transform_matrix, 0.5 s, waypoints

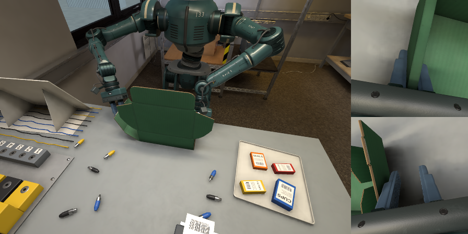R 547 -222 69, 42 32 -85, 3 -94 -34, 30. L 532 133 20, 42 0 -91, 4 -100 1, 9. Base. Camera 1038 159 581, -72 -17 -68, -23 97 0
right matrix: 0.906 0.032 0.422 0.547 -0.115 -0.941 0.319 -0.222 0.407 -0.337 -0.849 0.069; gripper: 0.030
left matrix: 0.906 0.038 0.422 0.532 0.039 -0.999 0.005 0.133 0.422 0.012 -0.906 0.020; gripper: 0.009
base: 0.000 0.000 0.000

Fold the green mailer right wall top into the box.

right matrix: 0.909 0.034 0.415 0.551 -0.143 -0.911 0.386 -0.213 0.392 -0.410 -0.824 0.063; gripper: 0.046
left matrix: 0.904 0.035 0.426 0.533 0.040 -0.999 -0.001 0.133 0.426 0.018 -0.905 0.009; gripper: 0.008
